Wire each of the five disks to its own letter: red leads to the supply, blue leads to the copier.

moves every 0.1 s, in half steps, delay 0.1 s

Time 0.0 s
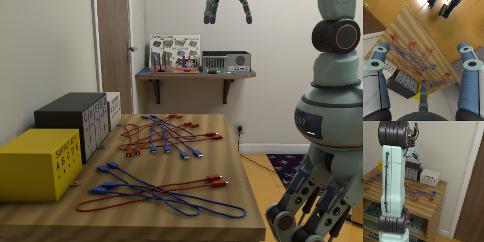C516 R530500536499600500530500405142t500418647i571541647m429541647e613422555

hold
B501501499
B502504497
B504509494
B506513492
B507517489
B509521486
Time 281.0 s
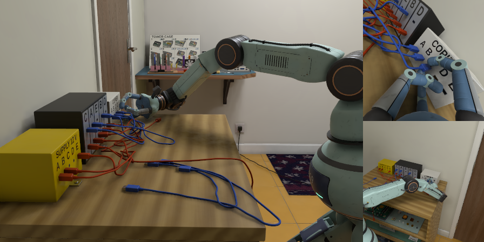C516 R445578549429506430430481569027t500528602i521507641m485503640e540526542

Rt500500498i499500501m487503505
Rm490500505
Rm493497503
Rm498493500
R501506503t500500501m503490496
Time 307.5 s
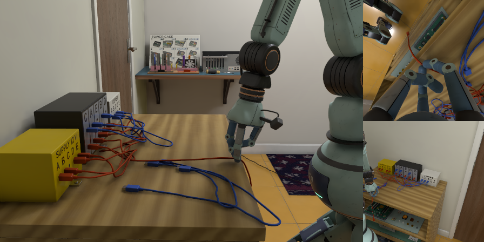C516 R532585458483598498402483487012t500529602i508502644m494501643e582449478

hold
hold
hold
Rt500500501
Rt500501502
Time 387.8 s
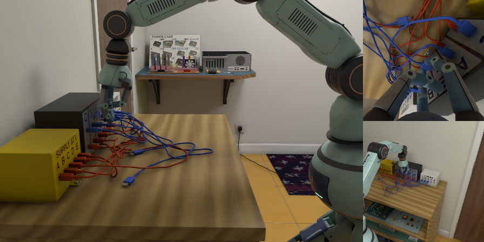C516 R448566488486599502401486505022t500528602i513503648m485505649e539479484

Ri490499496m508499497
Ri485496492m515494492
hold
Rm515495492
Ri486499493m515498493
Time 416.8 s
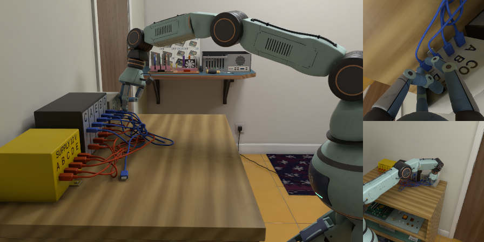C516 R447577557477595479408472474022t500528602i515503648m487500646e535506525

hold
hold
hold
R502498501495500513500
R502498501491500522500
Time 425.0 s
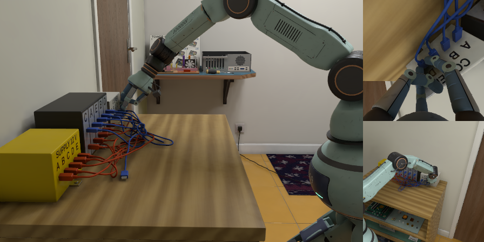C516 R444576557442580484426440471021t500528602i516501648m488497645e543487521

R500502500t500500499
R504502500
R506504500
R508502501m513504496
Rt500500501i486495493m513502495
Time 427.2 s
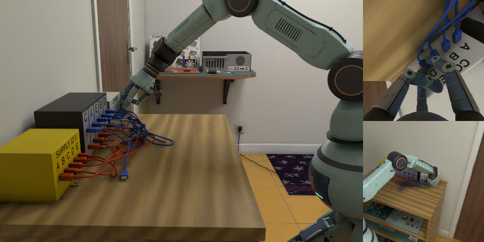C516 R446576557441579484426439471028t500528603i517504650m480504646e544486521

R504468500i507507499
R509442493500498500500i506508499m501500501
R512432481501494498500i499503498m502502501
R510446450503482493500i497500498m503504500
R509470420507472488500m502504500
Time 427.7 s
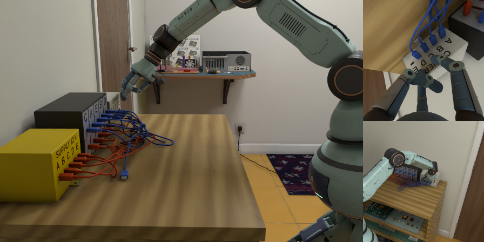C516 R448563554443580483426441468033t500528603i523512648m481505647e548480519

R508486407508468486500i498499499
R510494401508466486500
R511496399508466486500i499500500m500501500
R509494397508466486500
R509496397508466486500
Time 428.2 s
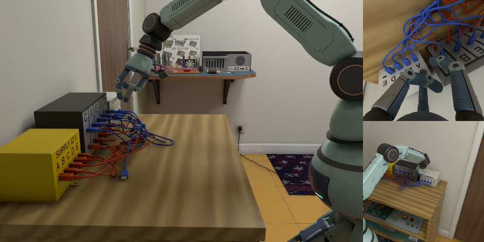C516 R452561527460588474434453442031t500528603i520511647m483509647e548474508

R509498398508466486500
R509498398511466487500
R509498397514466490500
R509500397514468492500
R509502397513468494500
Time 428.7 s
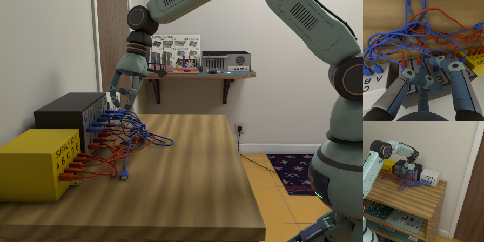C516 R455560499479595475452468418031t500528603i520511647m483509647e547472496

R511502397515466495500
R511500397515466493500
R509500397515468493500
R509502397514468492500
R511502397514468492500
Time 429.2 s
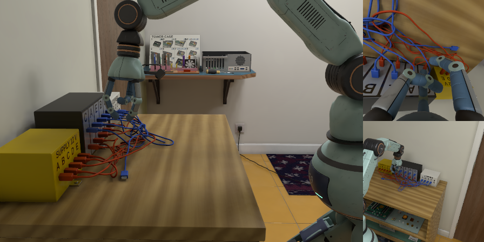C516 R458561471491598485478483404031t500528603i520511647m483509647e546471483

R511502397515468495500
R509502403513468494500
R508502411511470494500
R505502431510478495500
R504502455507486498500
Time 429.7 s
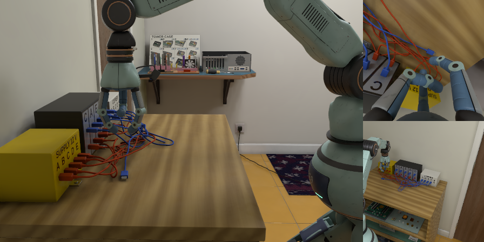C516 R461561445500600496507496400031t500528603i520511647m483509647e543476469

R504500478
R501500492
hold
hold
R509514504
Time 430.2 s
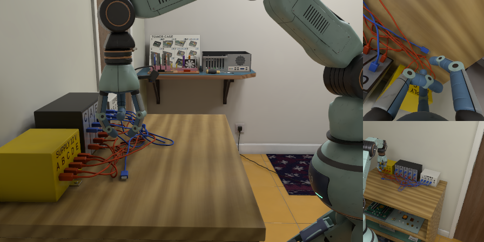C516 R462561441500600499511499401031t500528603i520511647m483509647e542477466

R518532505
R524556505
R524574505499502497500
R502576507
R476570506
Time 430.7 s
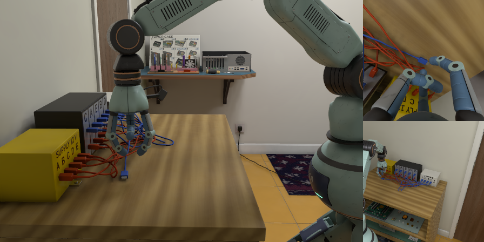C516 R467575442501600498510498401031t500528603i520511647m483509647e542477466

R473556505
R483538504
R492520503
hold
R500502500
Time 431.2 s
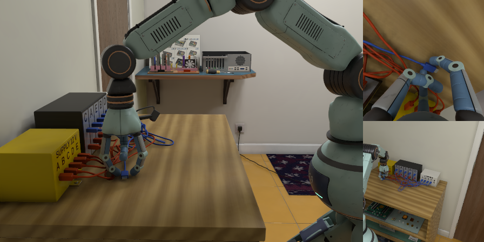C516 R462586443501600498510498401031t500528603i520511647m484509646e536486465

Ri499501500
Ri499501499
R500500500500496500500i499502499m500501501
R500498500500492500500
Ri501500500
hold
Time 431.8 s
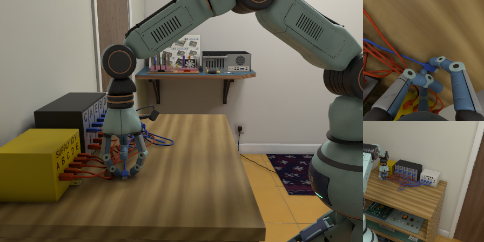C516 R462586443501600498513498401031t500528603i519513646m484510647e536485465

hold
Ri492495501m511493498
Ri492495501
Ri491494500m511493497
Ri489494498m514493494
Ri487495497m515494493
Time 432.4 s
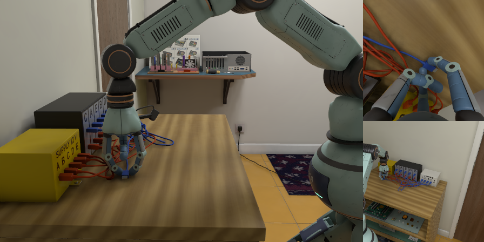C516 R462585443501600498514498401024t500528603i517509648m488505647e536485465

Rm514496494
Ri486496496m513499495
Ri486495495m512500495
hold
hold
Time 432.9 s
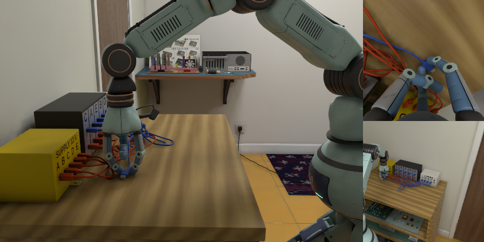C516 R462585443501600498514498401022t500528603i516507650m489501647e536485465

hold
R513496501
R530488501500498500500
R554488499498488499500
R578492498496478499500
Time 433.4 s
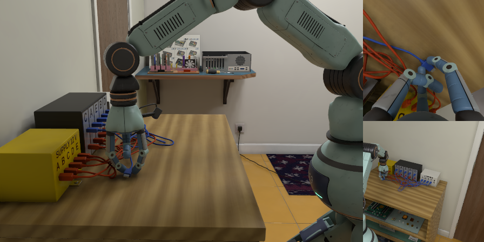C516 R465584443501600498514498401022t500528603i517507650m489501647e538482466

R592498499494472498500
R597502503494468498500
R594502517496466499500
R588500534498466499500
R580500548498466499500
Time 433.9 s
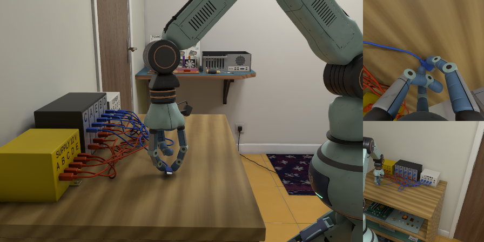C516 R489584444503600494540494408022t500528603i517507650m489501647e552467469

R575500556499466497500
R572500564501466498500
R565498565501470498500
R559498576501482498500
R549500585
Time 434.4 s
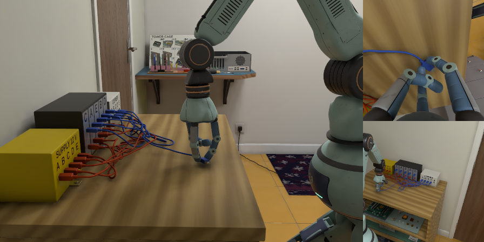C516 R510584460505600495566493425022t500528603i517506650m489501647e564458476

R540500586
R533500577
R525500559
R517500541
R507500520
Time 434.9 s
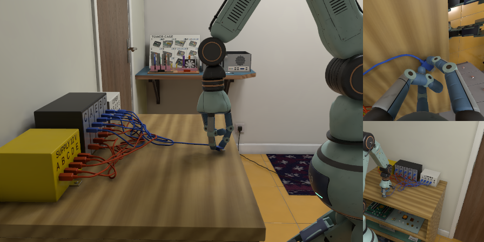C516 R520584481505600494568493427022t500528603i517506650m489501647e571454483

hold
hold
hold
hold
hold
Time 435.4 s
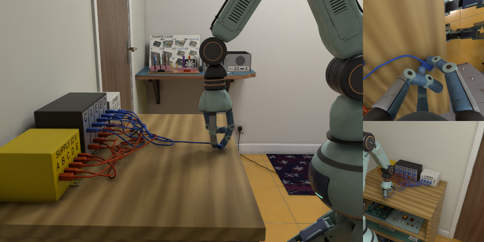C516 R521584483505600495568493427022t500528603i517506650m489501647e571453484

R495500490500488500500
R490500477500474500500
R485500471500468500500
R484498468500466500500
R486498469500466500500
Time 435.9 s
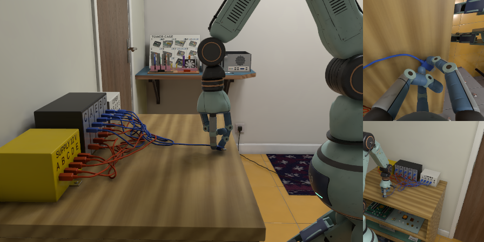C516 R519584479506600496579493439022t500528603i517506650m489501647e570454482

R485500471499468502500
R488506476497474501500
R494510483498482499500
R497506492500490500500
hold
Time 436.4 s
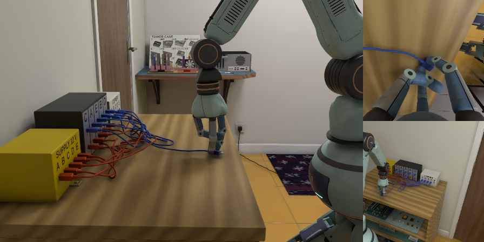C516 R516585472507600497592493461022t500528603i517506650m489501647e567456480

R500500500
hold
Ri506504500m493504500
Ri510506501m492505500
Ri509505500m492505500
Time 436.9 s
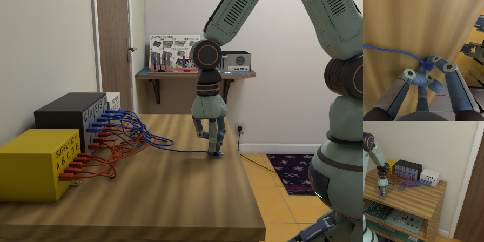C516 R516585472507600498593493463025t500528603i518508650m487503647e567456480

Ri507504500m492506500
Ri500502498m497504500
Ri498501497m500503500
Rm502502500
hold
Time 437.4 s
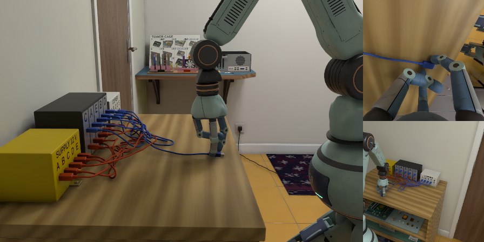C516 R516585472507600498593493463035t500528603i524512648m480509647e567456480

hold
Ri500501499
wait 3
Ri495497500
hold
hold
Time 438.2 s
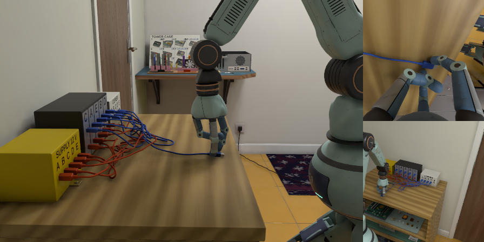C516 R516585472507600498593493463033t500528603i521512647m481510647e567456480

Ri498499500
hold
hold
hold
hold
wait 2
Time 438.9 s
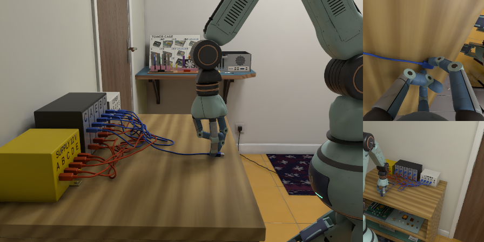C516 R516585472507600498593493463031t500528603i518510647m481510647e567456480

R498500499501488503500
R498500499500474504500
R497500501500470504500
R497500501502470505500
R497504501500476504500
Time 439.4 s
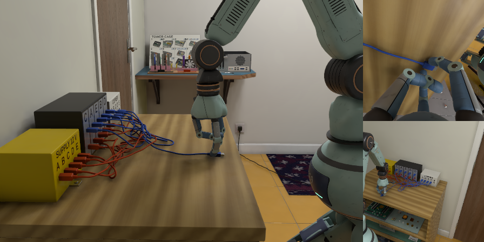C516 R515585472504600499598496480031t500528603i518510647m482510647e567455480

R498508499500484504500
R499506502501492503500
R500502500500496500500
hold
hold
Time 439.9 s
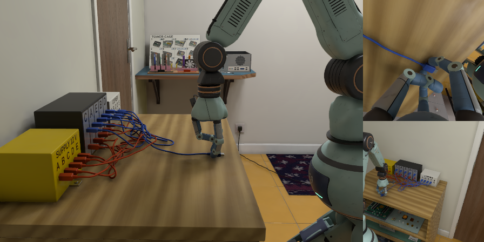C516 R515586472502600500600498491031t500528603i518510647m482510647e567456479

hold
R500502500
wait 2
R499500502m501501500
hold
Rm501501500
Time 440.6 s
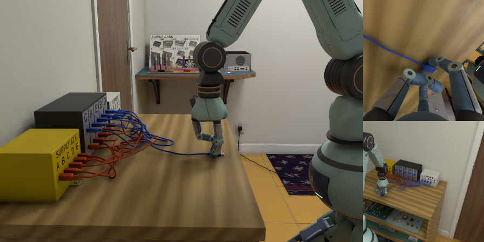C516 R515586472502600500600498491031t500528603i518510647m482510647e567456479

hold
Rm499500500
hold
hold
Ri491495500m508495500
Ri490495500m509494500
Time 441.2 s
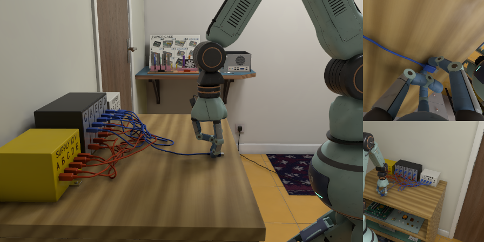C516 R515586472502600500600498491031t500528603i518510647m482511647e567456480

Ri491495500m509495500
Ri489495498m510495499
Ri487494496m513495497
Ri487495495
Ri487497495
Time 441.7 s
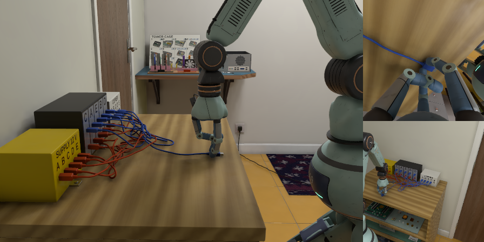C516 R515585472502600500600498491023t500528603i514506649m486507649e567455480

hold
hold
R494490504
R488472508500502500500
R486462514498512499500
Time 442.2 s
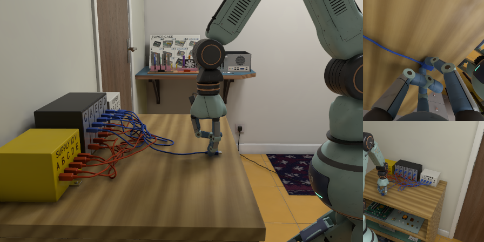C516 R514584473502600500600498491023t500528603i514504649m486505650e568455480

R485462518499524497500
R485468522498542495500
R486472525494560493500
R487476527494568493500
R485478528495568492500
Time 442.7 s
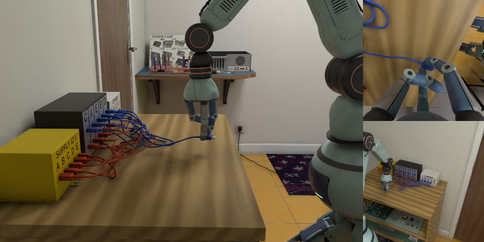C516 R510574478505600495589494455023t500528603i514504649m485505650e571453482

R484480530495568492500
R487482529495566492500
R487482529497568492500
R486482531496568494500
R488484532496568494500
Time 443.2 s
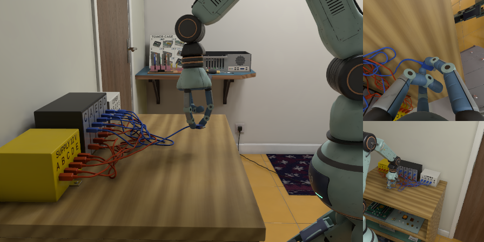C516 R506569486506599486543485411023t500528603i513504649m485505650e570454485

R488486532497568497500
R487490529498570499500
R487492527500568500500
R487492529503568499500
R489492530503568499500
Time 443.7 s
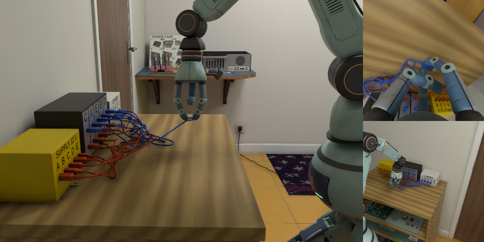C516 R502566494497598483479482404023t500528603i513504649m485505650e572453488

R487494529500568500500
R487494529500570500500
R487494529502570501500
R489496530502568501500
R488496532500570500500
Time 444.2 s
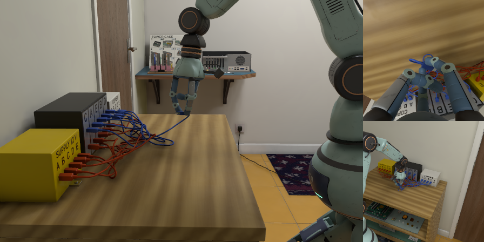C516 R498564503487599489424483437023t500528603i513504649m485505650e574452489

R486498531500568500500
R486500531500568500500
R485502533502570501500
R485504533502568501500
R485504535500570500500
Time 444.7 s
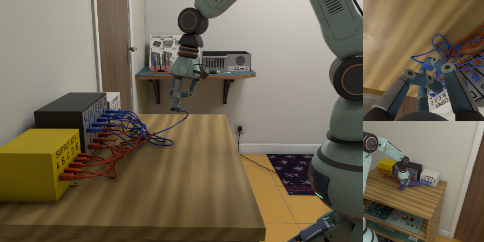C516 R495564512483599499402483497023t500528603i513504649m485505650e573453490

R485504535500570500500
R483504534500568500500
R483504534500568500500
R484506537501570498500
R479510550503570499500
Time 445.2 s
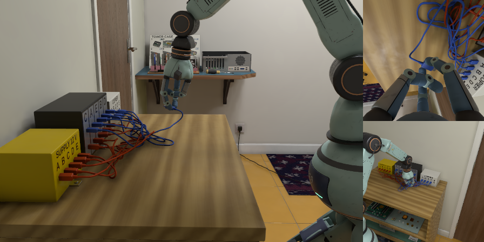C516 R490565522486599509420483557022t500528603i513504649m485505650e568456492

R472516567502568501500
R468520578500566500500
R469520580500562500500
R476516564502548501500
R484510543502532501500
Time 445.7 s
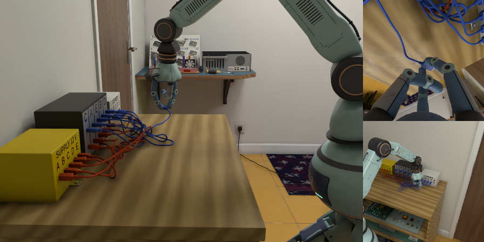C516 R483570541495599515468484593023t500528603i513504649m485505650e556465499

R492504521502516501500
R497500507
R500500500
hold
Ri492499497m508499497
Ri486496493m513496494
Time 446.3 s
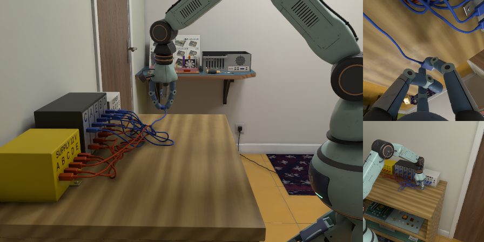C516 R481570545496599516478483596023t500528603i513504649m485505650e553468502

hold
hold
Ri487499494m513498494
hold
hold
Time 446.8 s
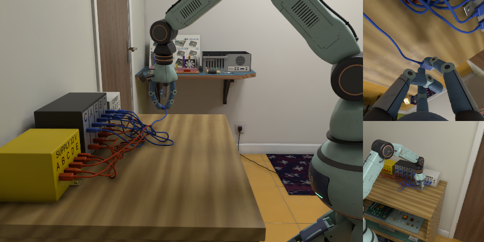C516 R481570545496599516478483596022t500528603i513502648m485503649e553468502

hold
hold
hold
hold
R494502515
R486504531500498500500
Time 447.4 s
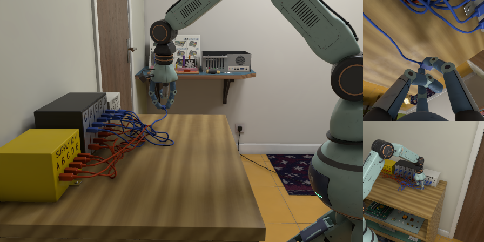C516 R481570545496599516478483596022t500528603i513502648m485503649e553468502

R482506542
R481504549500496500500
R481504550
R479506550502498501500
R479506550502496501500
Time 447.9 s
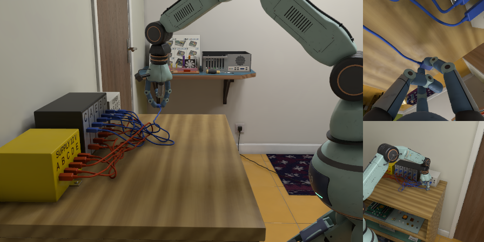C516 R476572558496599516475483595022t500528603i513502648m485502649e548474508

R481506549
R483504545
R485504535502498501500
R490502520
hold
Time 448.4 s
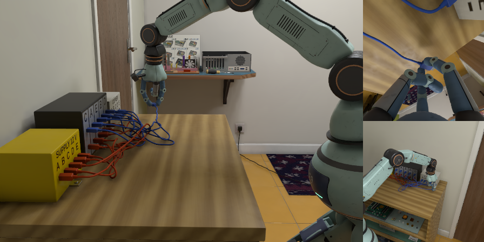C516 R471573569495598517473483595022t500528603i513502648m485502649e544483515

hold
hold
R491502501500480500500
R480504501498458499500
R472506500498444499500
R468504501499436502500
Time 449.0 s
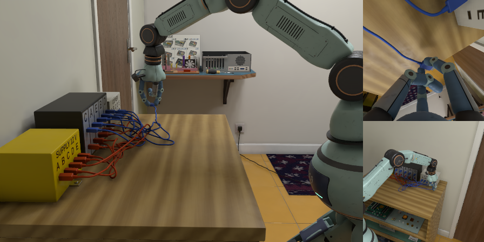C516 R469573569493599515459483590022t500528603i513502648m485502649e543484516

R466504500499434502500
R468504499499434502500
R474504496496434505500
R478502496493434506500
R481502495491434507500
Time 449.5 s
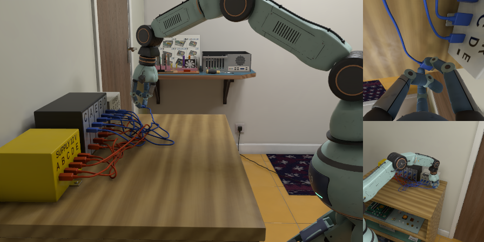C516 R460574568484599507415483549022t500528603i513502648m485502649e541490520

R481504495491436507500
R483504494493440506500
R483504494496450505500
R478504491497470503500
R472506489
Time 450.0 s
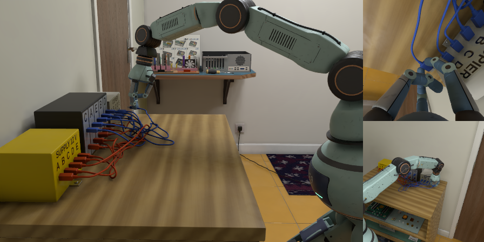C516 R455575566480597490402480497022t500528603i513504648m485502649e538499525

R479506492
hold
hold
hold
R495500502502492501500
